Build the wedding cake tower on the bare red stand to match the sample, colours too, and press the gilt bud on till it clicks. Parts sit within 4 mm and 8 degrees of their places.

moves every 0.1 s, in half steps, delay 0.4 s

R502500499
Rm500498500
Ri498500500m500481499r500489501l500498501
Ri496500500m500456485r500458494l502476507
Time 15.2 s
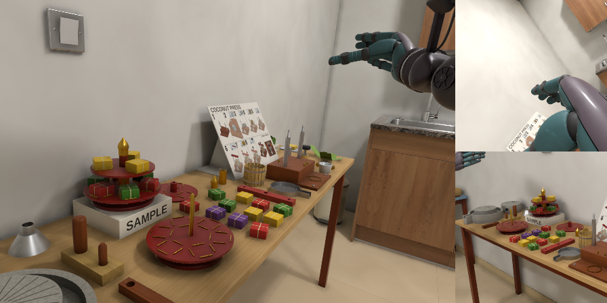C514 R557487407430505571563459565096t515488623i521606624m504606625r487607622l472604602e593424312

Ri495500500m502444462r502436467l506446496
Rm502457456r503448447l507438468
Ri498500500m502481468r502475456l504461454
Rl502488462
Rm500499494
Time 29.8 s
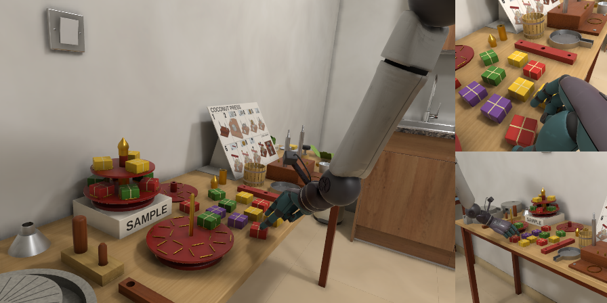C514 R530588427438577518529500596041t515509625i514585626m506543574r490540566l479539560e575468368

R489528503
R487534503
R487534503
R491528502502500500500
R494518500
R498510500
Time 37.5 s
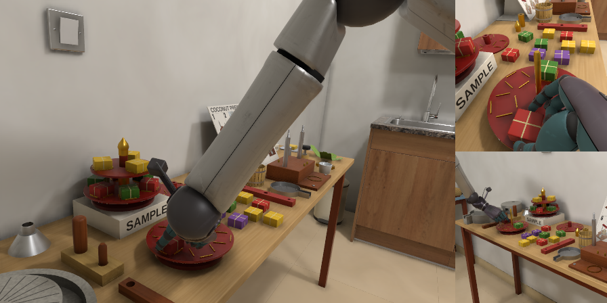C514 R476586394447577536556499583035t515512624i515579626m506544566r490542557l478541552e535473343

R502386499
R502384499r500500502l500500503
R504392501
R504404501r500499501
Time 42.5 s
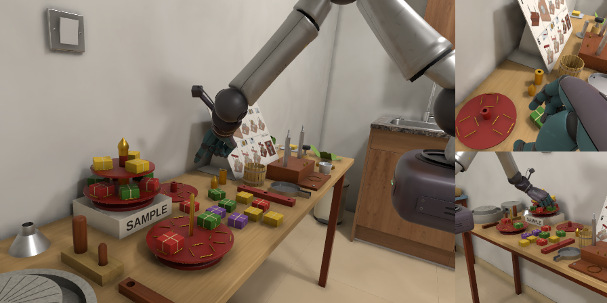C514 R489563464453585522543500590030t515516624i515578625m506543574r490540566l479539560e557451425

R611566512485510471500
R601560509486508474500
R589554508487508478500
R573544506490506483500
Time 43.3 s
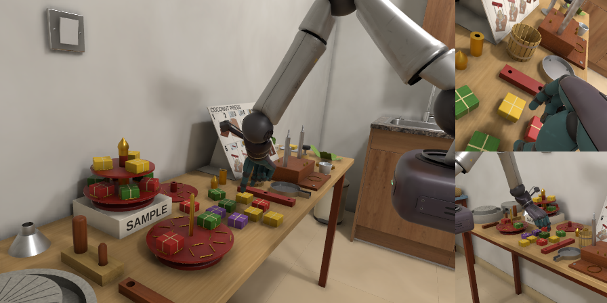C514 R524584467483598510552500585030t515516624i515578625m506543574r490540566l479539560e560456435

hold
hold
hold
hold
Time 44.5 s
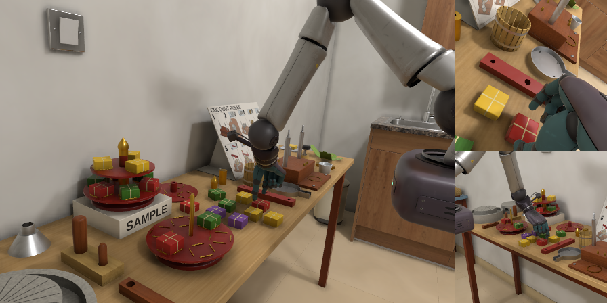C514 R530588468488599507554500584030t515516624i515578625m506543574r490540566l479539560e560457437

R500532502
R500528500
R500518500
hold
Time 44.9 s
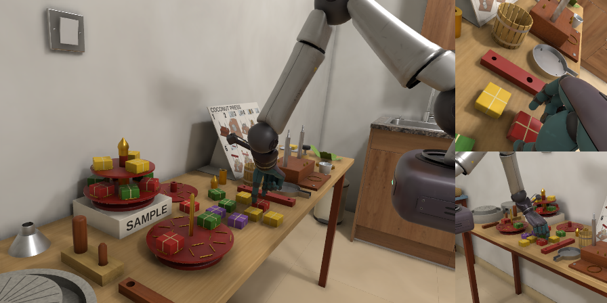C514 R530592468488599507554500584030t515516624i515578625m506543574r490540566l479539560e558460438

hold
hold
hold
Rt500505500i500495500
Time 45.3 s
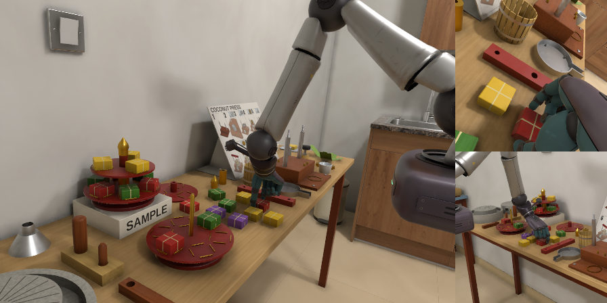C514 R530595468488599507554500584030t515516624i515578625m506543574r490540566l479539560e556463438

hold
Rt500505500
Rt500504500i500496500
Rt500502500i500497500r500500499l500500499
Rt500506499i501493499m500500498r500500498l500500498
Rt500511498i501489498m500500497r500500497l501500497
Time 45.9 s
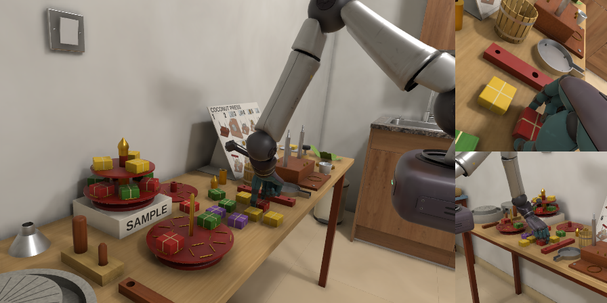C514 R530596468488599507554500584025t515519624i515575625m506543574r490540566l479539560e556463439

Rm500500497r500500497
R502490499t501512498i501488498m500500497r500500497l501501497
R502474499m500500497r500500497
R500454498500494500500m500500497r500500497l500500498
R499442498500484500500m500500497r500500497l500500498
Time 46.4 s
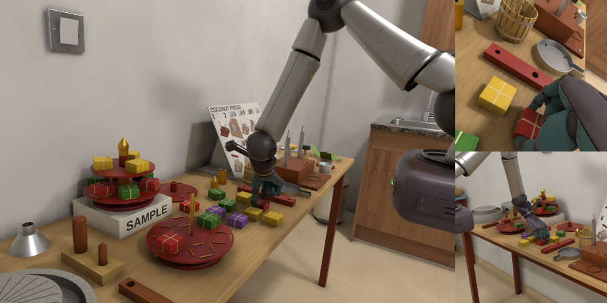C514 R530595468488599507554500584022t515521624i515573625m506543572r490540564l479539558e556463439

R490438489500474500500
R476442480500464500500m500500497r500501497l500501498
R457448460500458500500
R432456442500454500500m500500497l500501498
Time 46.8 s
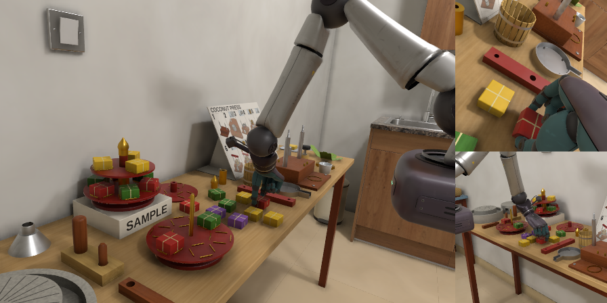C514 R529592468488599507553500585022t515521624i515572625m506543569r490540561l479540555e557461438

R414462424500456500500m500501498r499501498l500501498
R402470415500458500500
R397476410500460500500
R396482407500458500500m500501499r500502499
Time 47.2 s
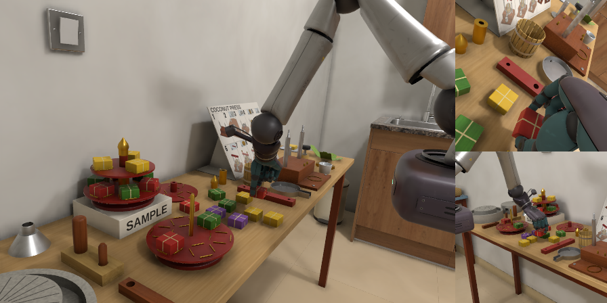C514 R524582463487599505533500594022t515521624i515572625m506543565r490541558l479541552e562452433

R394484407500458500500
R394486407500458502500
R394486407500460502500
R394488407500462502500
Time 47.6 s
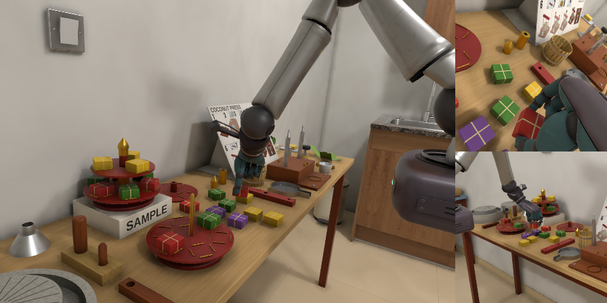C514 R510578451487599502514500599022t515521624i515572625m506544564r490542556l478542551e560451428

R397490410500462502500
R404496416500460500500
R421500430500458500500
R443506448500460500500
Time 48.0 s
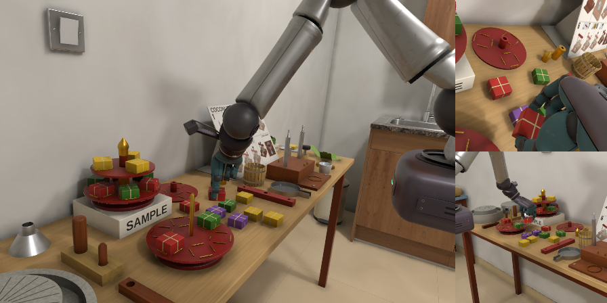C514 R493576437486599499492500600023t515521624i515572625m506545563r490543556l478542551e555453424

R466514471500466502500
R483524485500472502500
R495526495500480502500
R500520498
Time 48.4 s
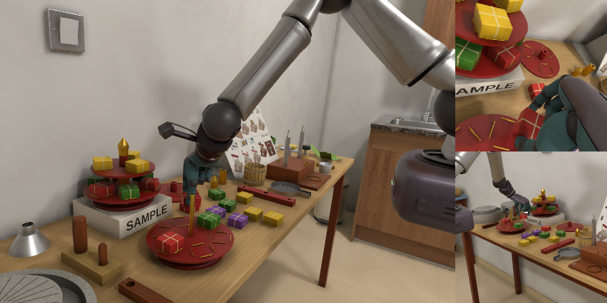C514 R478576423488599496469500595023t515521624i515572625m506545563r490543556l478542551e548457419

hold
hold
hold
hold
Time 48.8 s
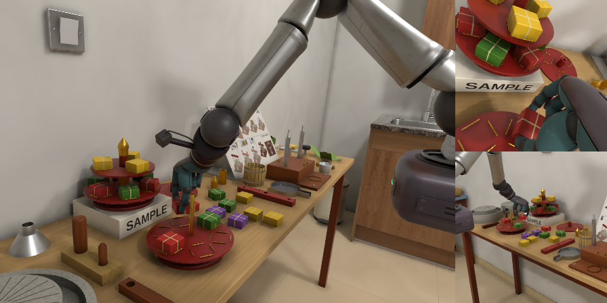C514 R475580421488599494458500591023t515521624i515572625m506545563r490543556l478542551e547459420

R502506500
R501512502
R501520502
R501524502
R502524500
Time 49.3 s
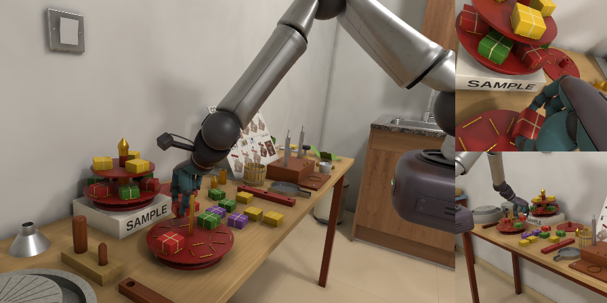C514 R475581421487599494456500590023t515521624i515572625m506545563r490543556l478542551e547460420

R502522500
R502518500
R501512502
R502508500
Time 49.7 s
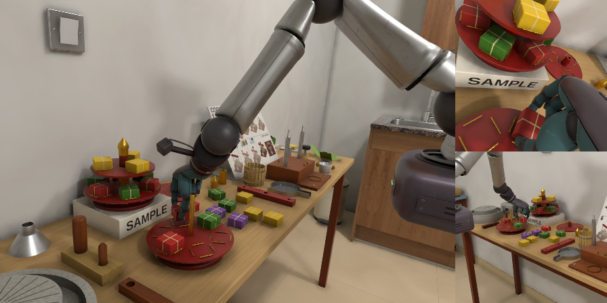C514 R475584421487599494456500590023t515521624i515572625m506545563r490543556l478542551e545461420

R504504501
hold
hold
R504498501
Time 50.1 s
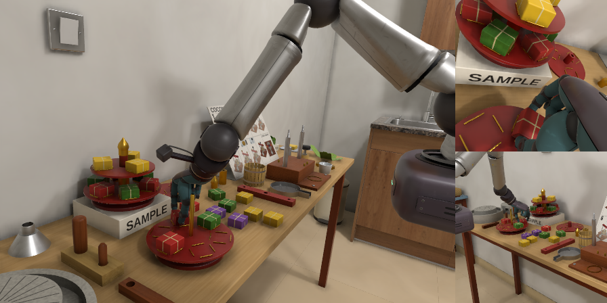C514 R475587421487599494456500590023t515521624i515572625m506545563r490543556l478542551e544464420

R504494501
hold
R506494501
R506498501
R504502501
R502504500
R502506500
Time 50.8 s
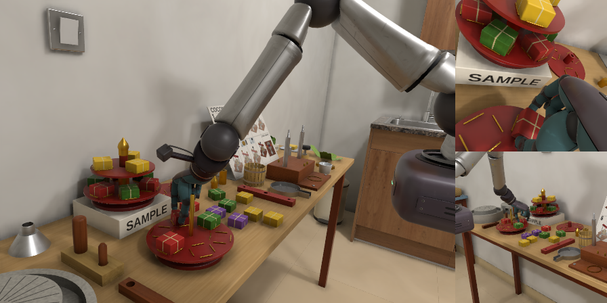C514 R475586421487599494456500590023t515521624i515572625m506545563r490543556l478542551e544463420

hold
hold
hold
hold
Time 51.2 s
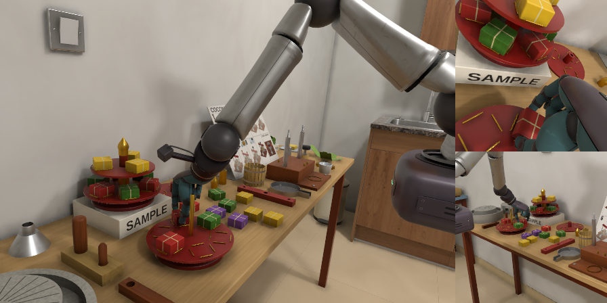C514 R475587422487599494457500590023t515521624i515572625m506545563r490543556l478542551e544464420

hold
Rt501506499i501495499
R502498500t499500500i500499500
R502496500t500498500i500502500
R502492500t500496500i500504500
R502480500t500490500i500510500m500499503r500499502l500499501
R504464501500500502500t500489500i500511500m500499507r500496503l501497503
R506448510496498509500t500492500i500507500m500498507r500499505l500499504
R511442523492496516500t500497500m500499507r500499504l500499503
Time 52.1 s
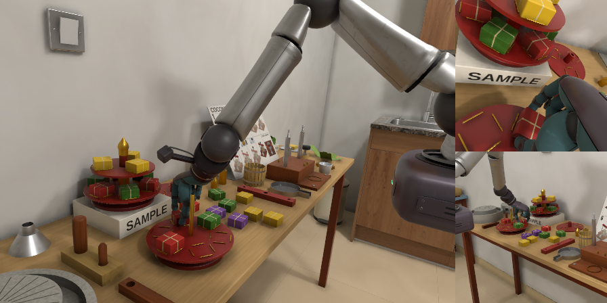C514 R475587422487599494457500590026t515519624i515574625m506545563r490543556l478542551e544464420

R525452556488492524500m500500505r500500507l500501504
R541470589485492527500r500499505l501499504
R553492615483492527500r500500504l501499504e574488597
R560510629483492525500m500500501e580512622
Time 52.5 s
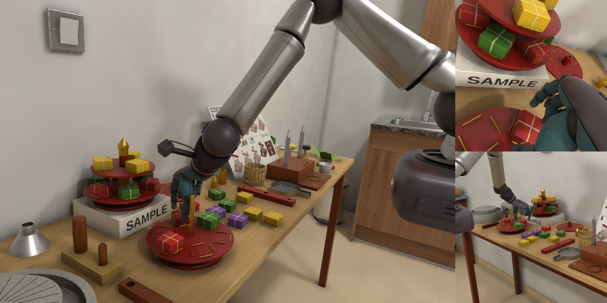C514 R475583422486599494456500590040t515509624i515584625m506544569r490540559l478540553e546461420

R562522631484492523500r500500501e592536641
R561528633486492523500e608556651
R561530633486492523500e629574657
R561530635485492525500
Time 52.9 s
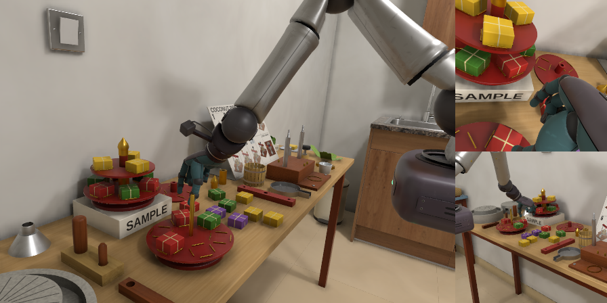C514 R479577433474596486453500588040t515509625i515584625m506544574r490540565l479539558e555455428

R559530635485492527500
R557530632487494528500
R553528623487494526500
R548524611490494522500
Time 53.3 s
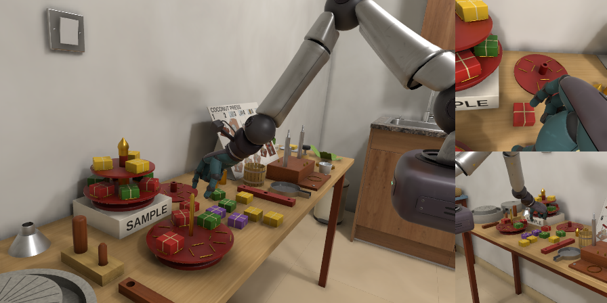C514 R488581452464591477449501586040t515509625i515584625m506543574r490540566l479539559e570461450

R541520591491496518500
R531516572494496515500
R522510545496498509500
hold
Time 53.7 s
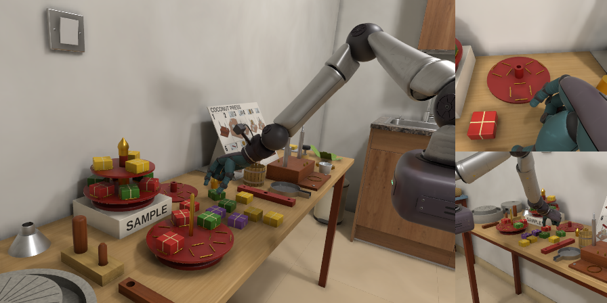C514 R496586474452582468446501584040t515509625i515584625m506543574r490540566l479539559e600483473

hold
hold
R500498500
hold
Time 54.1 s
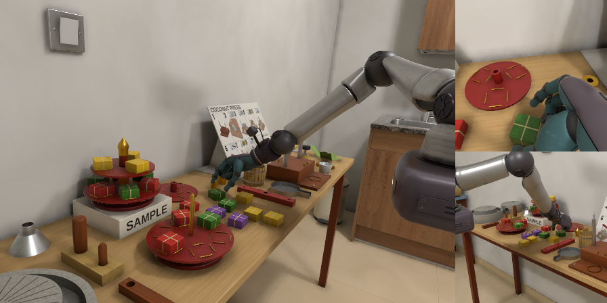C514 R501589485447577464444500583040t515509625i515584625m506543574r490540566l479539559e613494477

R500500498
R497506495
R494514492
R490526491
R488532489
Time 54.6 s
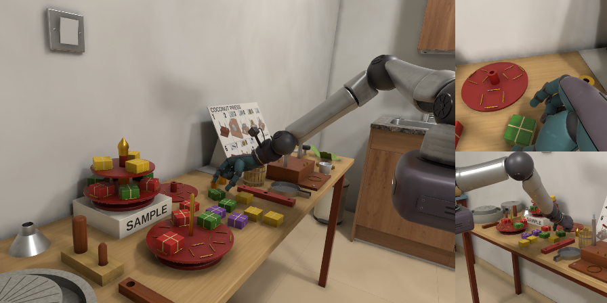C514 R501589486447577464444500583040t515509625i515584625m506543574r490540566l479539559e613494477

R490534491
R492528492
hold
R497508495
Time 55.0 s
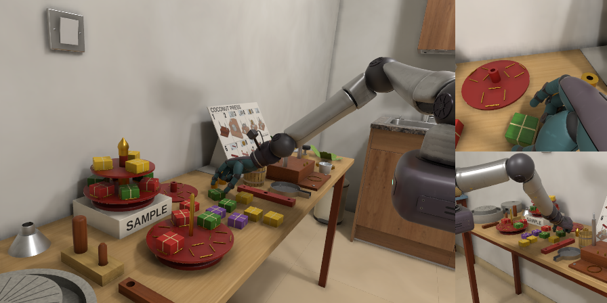C514 R500591485447577464444500583040t515509625i515584625m506543574r490540566l479539559e612496477

hold
hold
hold
Rt500504500i500495500
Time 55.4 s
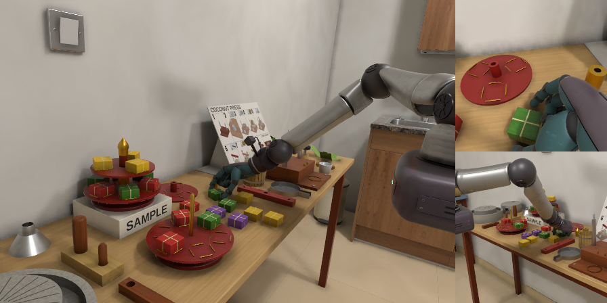C514 R499596484447577464444500583040t515509625i515584625m506543574r490540566l479539559e610501478

hold
Rt500504500i500495500
Rt500504500i500495500
Ri500495500
Rt500503500i500495500
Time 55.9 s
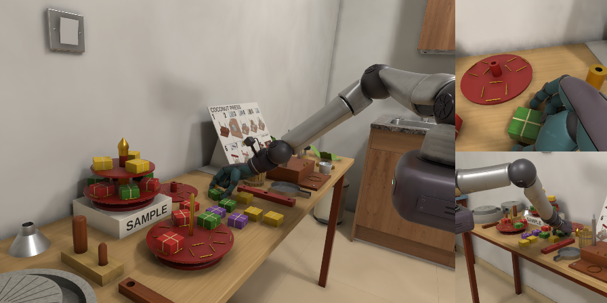C514 R498596484447577464444500583037t515510625i515582625m506543574r490540566l479539559e610501478

Rt500504500i500495500
Rt500504500i500495500
Rt500504500i500495500
Rt499500500i500499500
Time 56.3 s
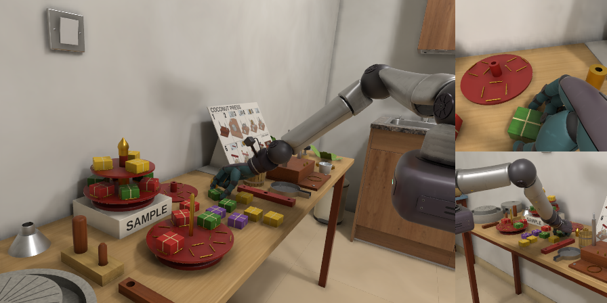C514 R498596484447577464444500583030t515515625i515576625m506543574r490540566l479539559e610501478

Rt500505499i500496499m500500499r500500499
Rt501509498i501492498m500500497r500500497l500501498
R500496498t501512498i501489498l501500497
R500480498i501489498m500500497r500500497l501500497
R503460497t501512499i501488498m500500497r500500497l501501498
R507436487500502500500t501512498m500500497r500500497l501500498
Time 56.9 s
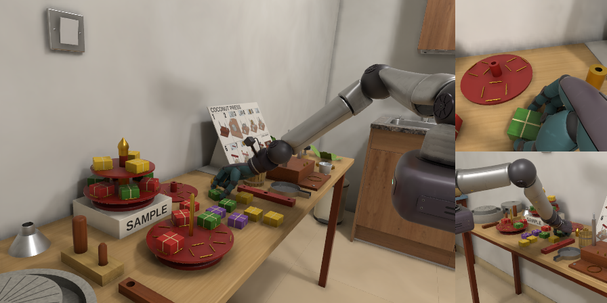C514 R498596484447577464444500583025t515518624i515572625m506543574r490540566l479539559e610501478

R518422471500504500500m500500497r500500497l500500498
R536426441500506500500
R556438411500506500500m500500497r500500497l500500498
R570458388
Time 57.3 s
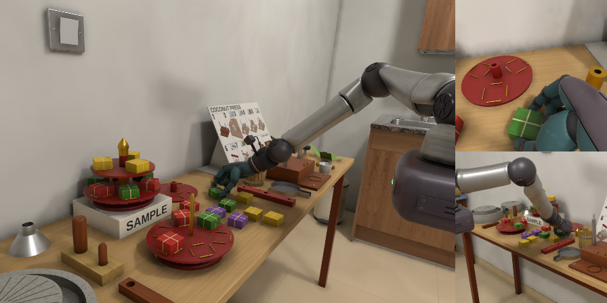C514 R498594484447577464444500583024t515519624i515571625m506544570r490540562l479539556e610499477

R577470375500504500500e547462485
R577480369500504500500m500501497r500501498l500501499e542478490
R574486364500504500500e531488493
R561488359500504500500
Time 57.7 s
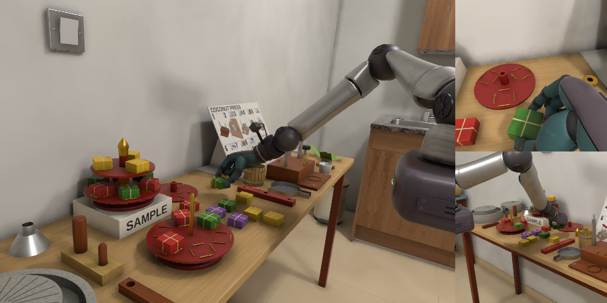C514 R502583477446577465446500584023t515519624i515571626m506544567r490540559l479539554e612486475

R545488355500504500500t500511498m500501499r499501499l500501499
R521488351500504500500
R499488349500506500500e402532512
R473490353r500502499l500501499e368546508
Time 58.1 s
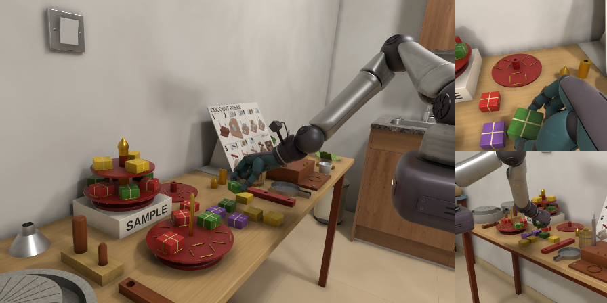C514 R515579455445577467448500586024t515519624i515571626m506545563r491541557l479540552e619480473

R454490358498506500500e344554497
R435492366e329554481
R421490371500504500500e322554463
R414494375500504500500e327554450
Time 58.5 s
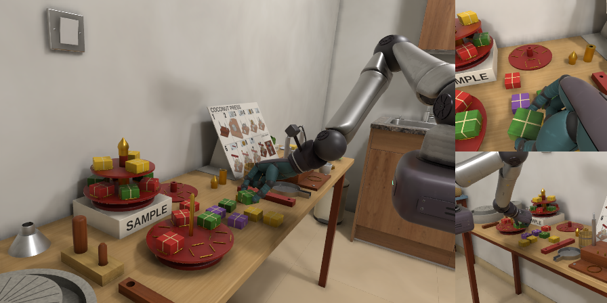C514 R519577436444577469451500587024t515519624i515571626m506545563r490541556l478541551e612482473

R411496380500504500500e338552438
R418502391500504500500e358550433
R429508406500504500500e381548433
R451522432500504500500
